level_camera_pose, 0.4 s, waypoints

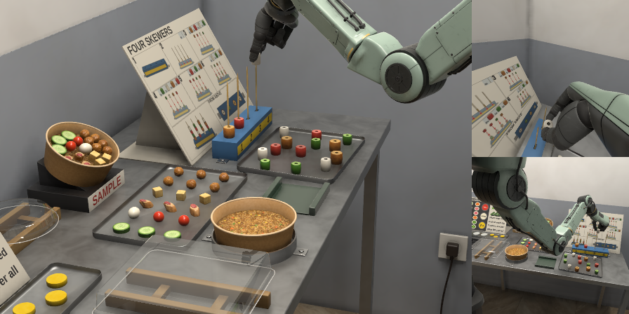R 38 462 1776, -40 91 14, 35 0 94, 6, tips 19 38 148, 21 71 150, 8 54 75, -14 51 67. Base. Camera 672, -1 38 93, 100 2 0
R510615694460591514535500594006t500500500i500500500m500500500r500500500 B500500500

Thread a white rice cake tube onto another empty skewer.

R505616696460591515535500594000t502514496i502487496m500499501
